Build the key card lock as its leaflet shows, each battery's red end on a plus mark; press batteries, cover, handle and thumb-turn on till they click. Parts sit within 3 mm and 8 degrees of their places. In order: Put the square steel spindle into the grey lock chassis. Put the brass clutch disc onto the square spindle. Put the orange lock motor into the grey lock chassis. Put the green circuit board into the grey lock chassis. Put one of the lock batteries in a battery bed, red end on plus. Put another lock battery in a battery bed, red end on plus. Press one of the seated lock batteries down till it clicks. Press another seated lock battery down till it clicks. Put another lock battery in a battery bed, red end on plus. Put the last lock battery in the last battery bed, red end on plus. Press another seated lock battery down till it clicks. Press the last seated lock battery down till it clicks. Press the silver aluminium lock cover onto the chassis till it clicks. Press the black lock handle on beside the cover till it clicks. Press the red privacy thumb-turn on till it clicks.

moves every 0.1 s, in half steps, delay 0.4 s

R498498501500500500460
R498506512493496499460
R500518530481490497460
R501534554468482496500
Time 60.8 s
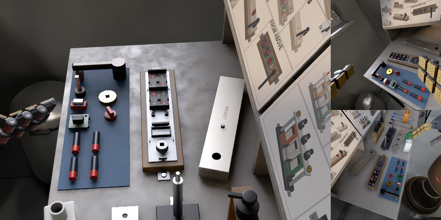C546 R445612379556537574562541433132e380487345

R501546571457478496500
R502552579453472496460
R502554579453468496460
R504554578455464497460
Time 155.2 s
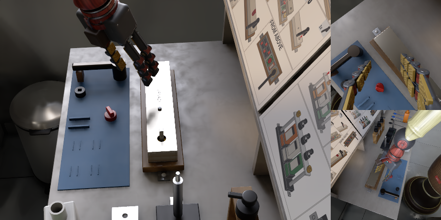C546 R481654430526594520580491441067e409502391

R479506533506528500500
R479508533506528500500
R478508531507528497500
R480506530507528497500
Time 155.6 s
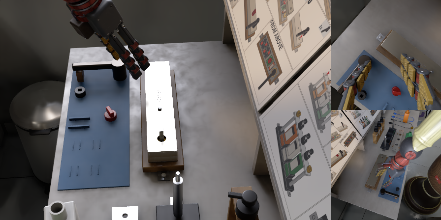C546 R477654437531593520566493425067e409499397

R478506526508526499500
R481508523506524500500
R490504513
R497500503502504499500
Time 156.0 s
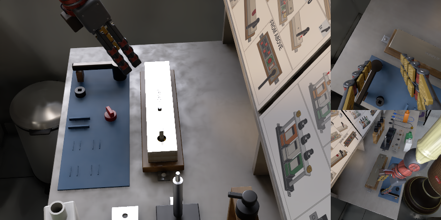C546 R473656444536592517550496413067e412497406

hold
hold
hold
hold
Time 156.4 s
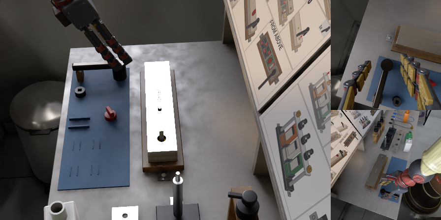C546 R469658449540591514535499406067e410498412

hold
R500500496
hold
hold
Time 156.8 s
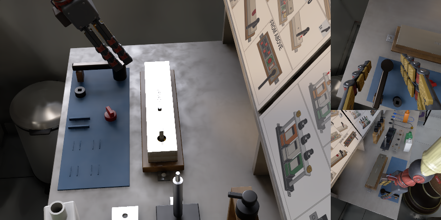C546 R470658449540591515536500407067e410498412

hold
R500512496500500500479
R502526495
R502534495
R500532496
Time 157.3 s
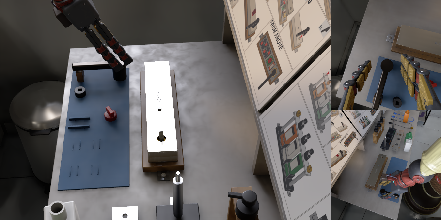C546 R470658449540591515536500407067e410499412

R498530496
R498526496
R498514496
hold
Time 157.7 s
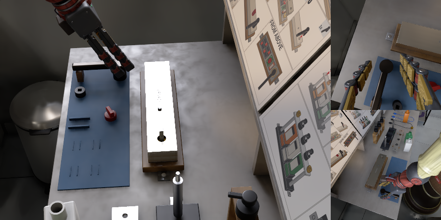C546 R470664448540591515536500407061e413502413

R501496497
hold
hold
R499498498500500500477
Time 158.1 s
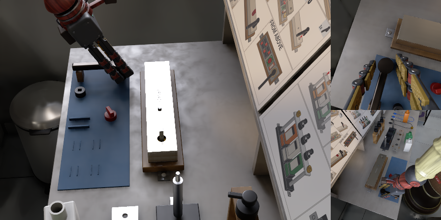C546 R470669448540591515536500407046e415507415

hold
hold
R498496496
hold
hold
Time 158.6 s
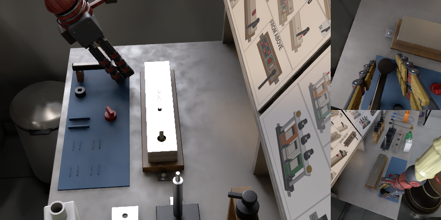C546 R470669448540591515536500407046e415507415

hold
hold
hold
hold
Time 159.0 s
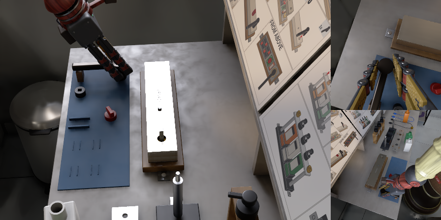C546 R470668448540591515536499407032e415507415

R500476496
R504452488
R513434464
R523436434
R535442416
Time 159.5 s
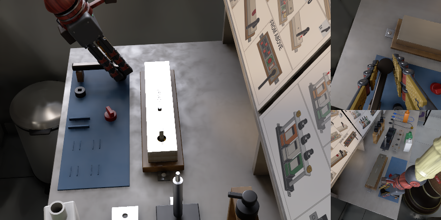C546 R470668448540591515536499407031e415507415

R539452406
R539460402e502480432
R538464402
R532470411
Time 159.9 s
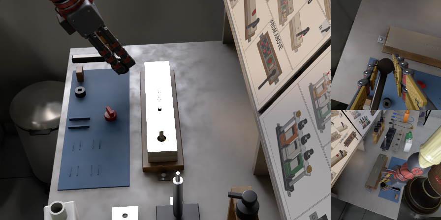C546 R474656440540591515536500407031e411498407

R528474421
R524478427
R529478419
R535480407
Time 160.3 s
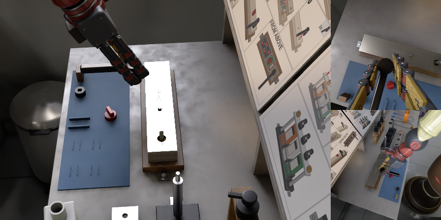C546 R482648422539591515536500407031e409493392

R537498407
R532520415
R521528441
R511520465
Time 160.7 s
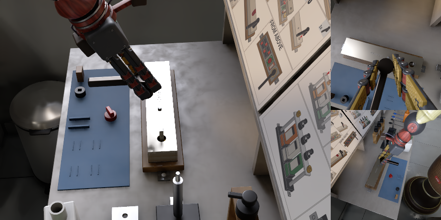C546 R488644407539591515536500407031e403495380

R502508484
hold
hold
hold
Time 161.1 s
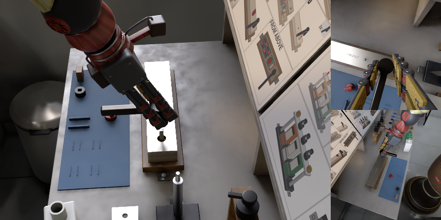C546 R495648392539591516536501407031e402502372

hold
hold
hold
R494496502
hold
